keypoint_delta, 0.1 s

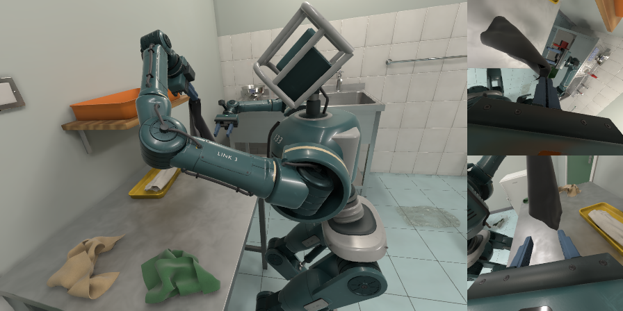R -89 330 952, -27 37 -89, -96 -2 28, 50. L -149 116 762, 24 74 63, 6 -65 75, 2. Base. Camera 1330, -4 42 91, 99 10 0

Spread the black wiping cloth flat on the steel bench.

R500500500 L500500501497502499505495506
